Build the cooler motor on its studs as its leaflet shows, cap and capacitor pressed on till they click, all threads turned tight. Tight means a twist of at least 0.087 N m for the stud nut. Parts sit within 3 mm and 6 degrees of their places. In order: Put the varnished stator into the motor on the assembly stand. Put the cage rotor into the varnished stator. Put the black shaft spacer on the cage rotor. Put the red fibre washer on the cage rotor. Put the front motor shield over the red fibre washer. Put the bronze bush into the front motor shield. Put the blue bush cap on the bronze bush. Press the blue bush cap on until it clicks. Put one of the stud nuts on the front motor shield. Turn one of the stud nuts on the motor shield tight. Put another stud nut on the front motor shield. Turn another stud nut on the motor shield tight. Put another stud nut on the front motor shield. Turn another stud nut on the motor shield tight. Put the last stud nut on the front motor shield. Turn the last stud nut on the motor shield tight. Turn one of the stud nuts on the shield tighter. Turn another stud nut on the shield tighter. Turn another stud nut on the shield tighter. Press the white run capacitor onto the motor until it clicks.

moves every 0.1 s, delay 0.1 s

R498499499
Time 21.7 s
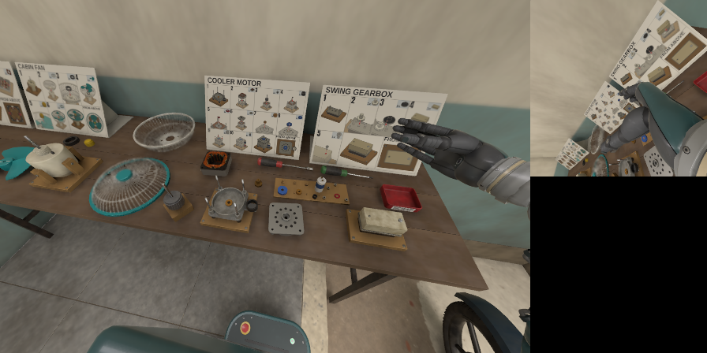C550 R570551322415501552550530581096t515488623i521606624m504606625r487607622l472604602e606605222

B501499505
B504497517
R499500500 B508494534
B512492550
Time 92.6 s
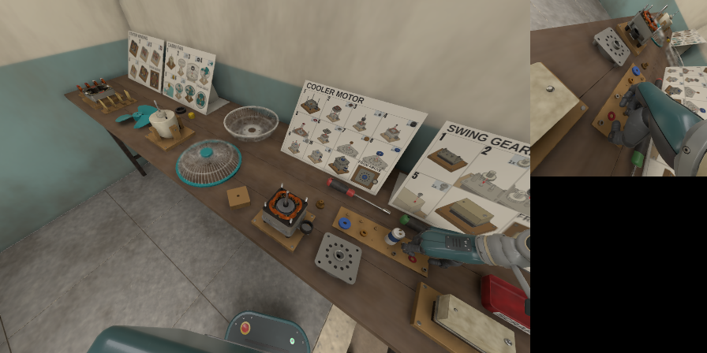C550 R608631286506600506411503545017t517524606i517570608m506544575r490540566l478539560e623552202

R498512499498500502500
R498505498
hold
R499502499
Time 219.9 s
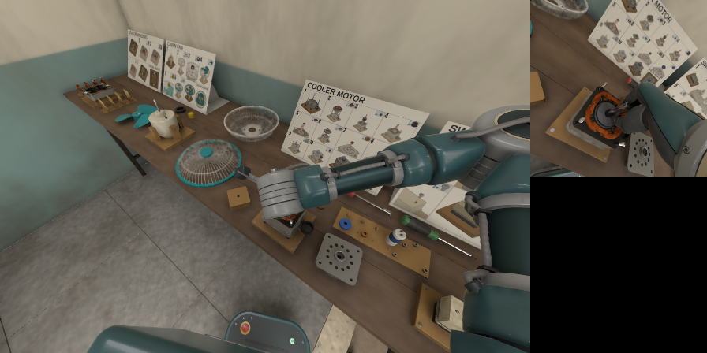C550 R520609317501600502558497582000t515539625i516555626m507544565r490540558l479540552e584539294

Rm500501498r499501499l500501499
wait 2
R499505497r500502499
R499504497
R499502498
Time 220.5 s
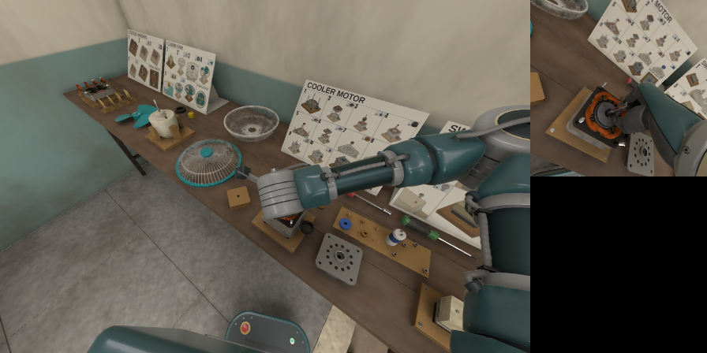C550 R520609317501600502558497582000t515539625i516554626m507545562r490542556l478542551e584539294

R499501498
R499500498
hold
hold
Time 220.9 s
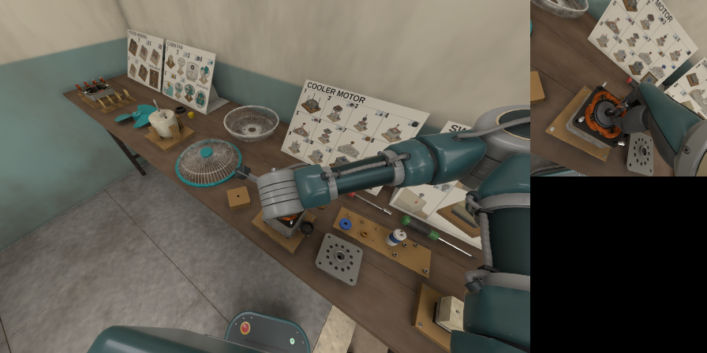C550 R520609316501600501558498582000t516538625i516554626m507545562r490543556l478542551e584539293

hold
R499499499
R499498499
R499497499
R499497499
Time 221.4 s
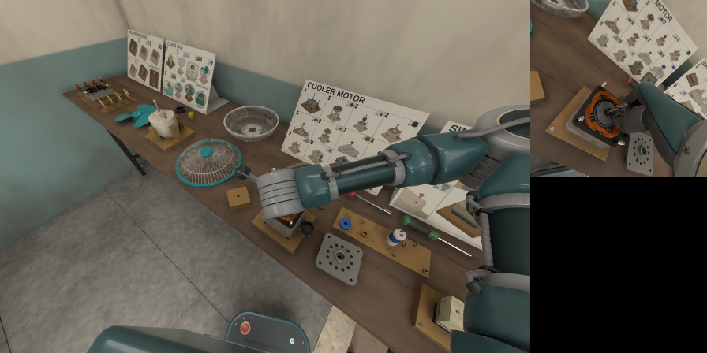C550 R520609316501600501558498582000t516538625i516554626m507545562r490543556l478542551e584539293

R499496499
R499495499
R499495499
R499495499
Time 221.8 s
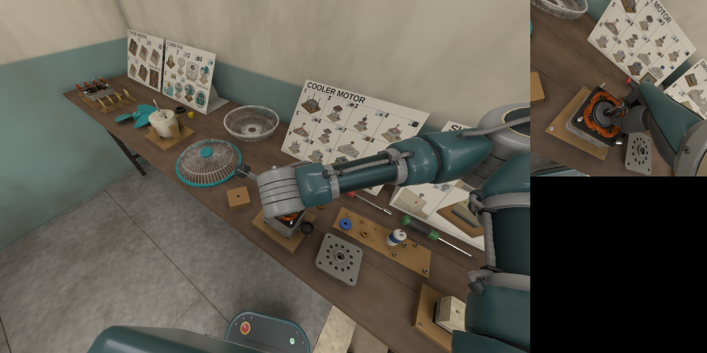C550 R520607316501600501558498582000t516538625i516554626m507545562r490543556l478542551e584538293

R499496500
hold
hold
hold
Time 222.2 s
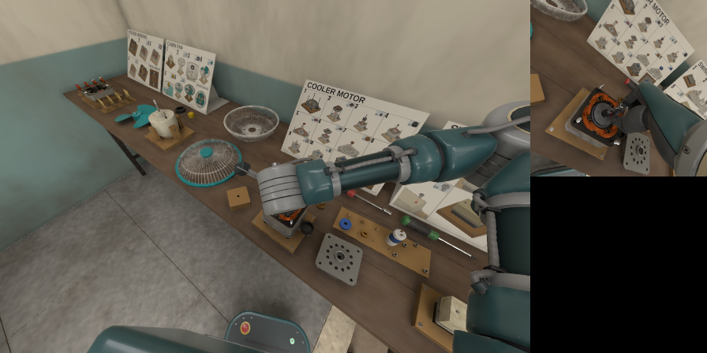C550 R521606316501600501558498582000t516538625i516554626m507545562r490543556l478542551e585537293

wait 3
R500494498e503492497
R502488498e504490495
R503485497e506491494
R504485499e506493494
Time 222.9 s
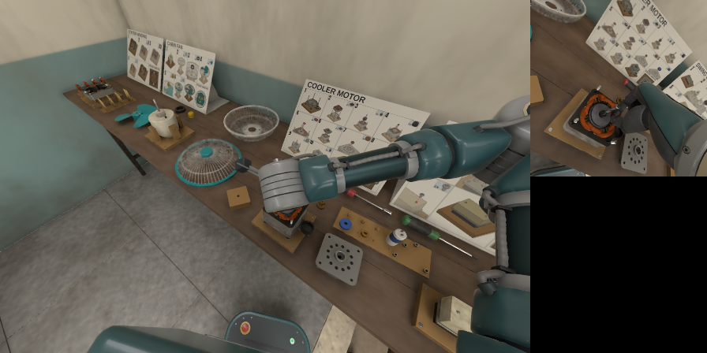C550 R521602316501600502558498582000t516538625i516554626m507545562r490543556l478542551e585535292

R507487507500497500500e512493490
R511489517500494500500
R515493524500493500500
R515496528500492500500
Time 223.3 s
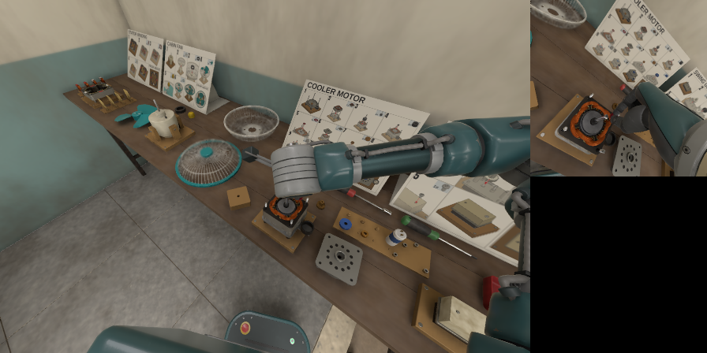C550 R526597320501600501553498585000t516538625i516554626m507545562r490543556l478542551e590532288

R510502530500491500500
R505507530500491500500e506505496
R498512529501492500500
R493515528501492500500
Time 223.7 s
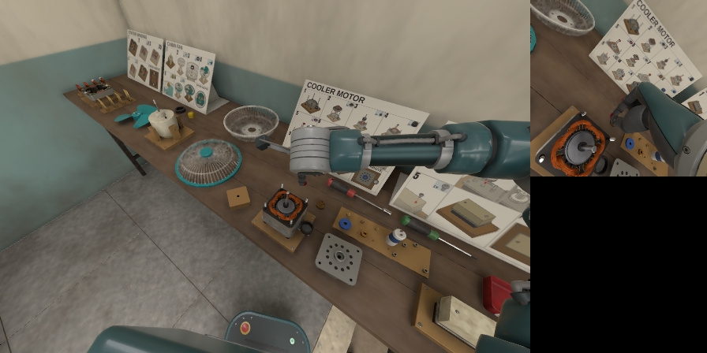C550 R530599333501600501542499591000t516538625i516554626m507545562r490543556l478542551e595534284

R490518527501492500500
R489519526501493500500
R490522522501494500500
R491526518500495500500e491514509
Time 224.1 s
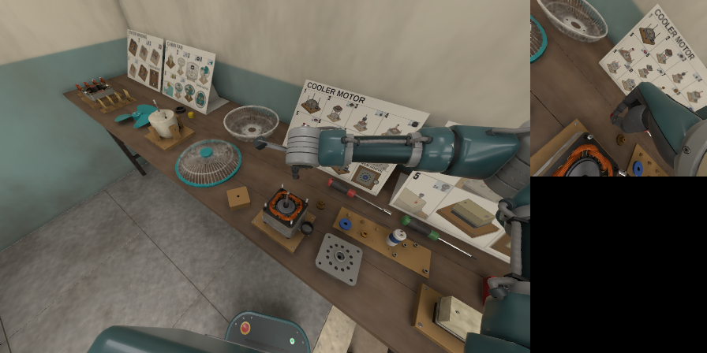C550 R527607345501600501532498595000t516538625i516554626m507545562r490543556l478542551e592538287

R493529512500496500500e493513507
R494530507501497500500
R495531505501498500500
R495530504501498501500
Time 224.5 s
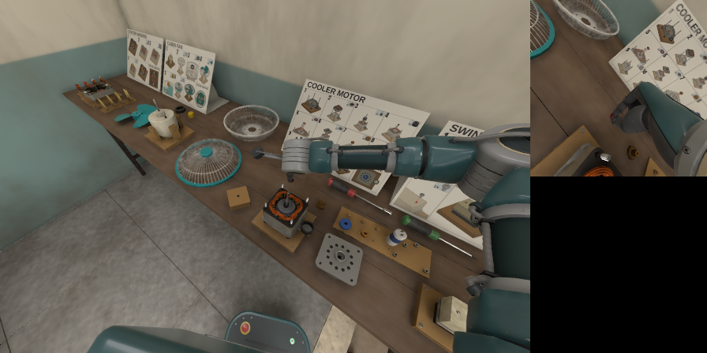C550 R524619350502600501526498596000t516538625i516554626m507545562r490543556l478542551e589544291

R496527503500498501500
R497523502
R497517501e495508503
R498511500
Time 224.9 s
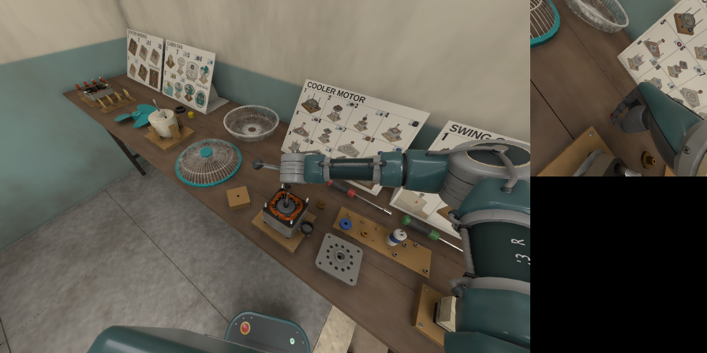C550 R523630352501600501524499597000t516538625i516554626m507545562r490543556l478542551e587552292

R499506499
hold
hold
hold
hold
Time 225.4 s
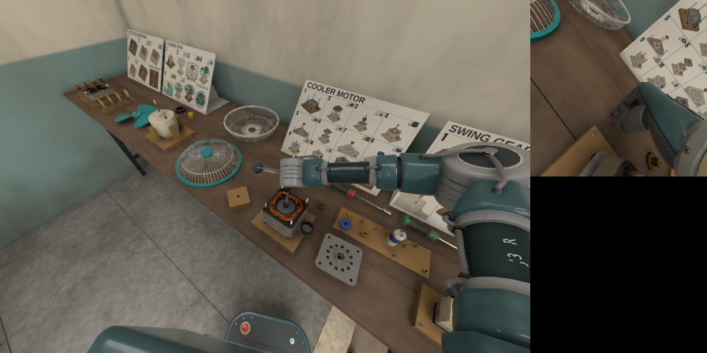C550 R523633352501600501524499597000t516538625i516554626m507545562r490543556l478542551e586554293

hold
R499501499
R499502499
hold
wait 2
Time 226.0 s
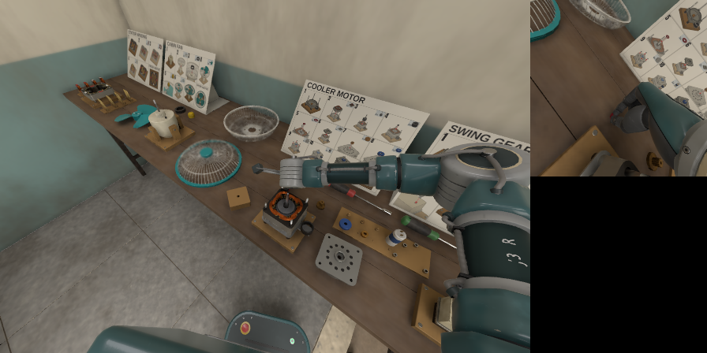C550 R523634352501600501524499597000t516538625i516554626m507545562r490543556l478542551e586554293

R499501499
R499502500
hold
hold
hold
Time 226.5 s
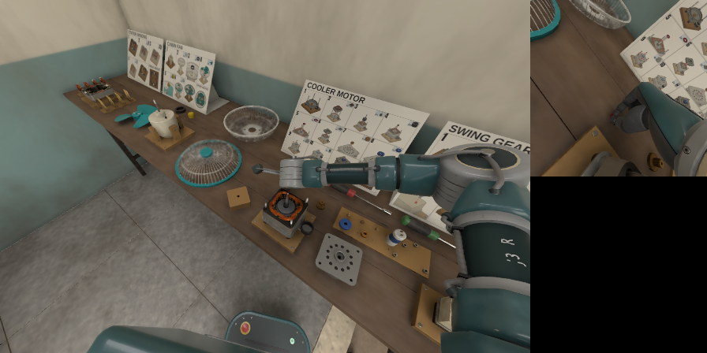C550 R523634352501600501524499597000t516538625i516554626m507545562r490543556l478542551e586555293

R499502499
R499503499
hold
hold
hold
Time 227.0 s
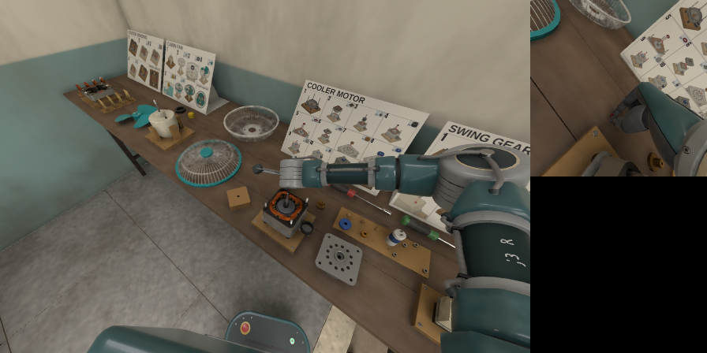C550 R523634352501600501524499597000t516538625i516553626m507545562r490543556l478542551e586555293

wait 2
R499502499t500513495i502487495m500500501r500500501
R499500499t500502498i501498498m500500504r500498503l501498502
Rt499491499i499511499m500499509r500497506l501498505
Rt500487500i499516500m500499506r500498508l501498508
Rt499486500i498517500r500499507l500499506
R499498499t500489500i499508500m500500502
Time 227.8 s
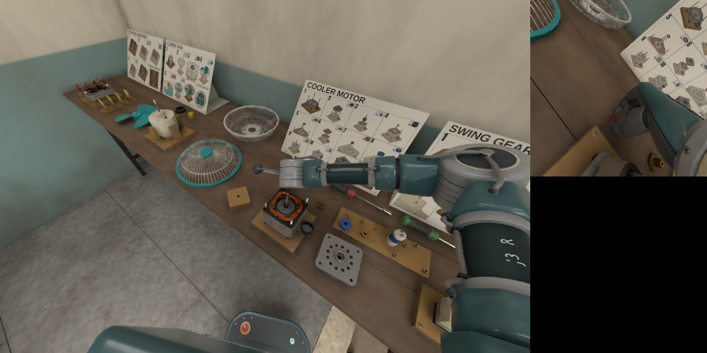C550 R523634352501600501524499597010t515529624i516565625m507544570r490540563l479539557e586555293

R499494499t500493500
R499489499t500498500
R499483499t500502500m499500502
R499479499
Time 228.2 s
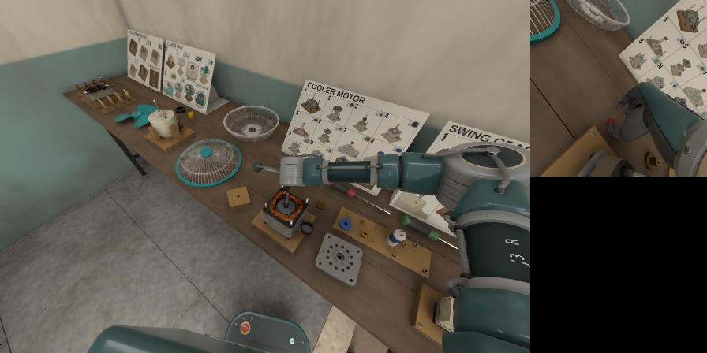C550 R523631351501600501524499597020t515521624i515570625m507544572r490540566l479539559e586554293

R499479499m500500502
R499482500e501488499
R499490500
hold
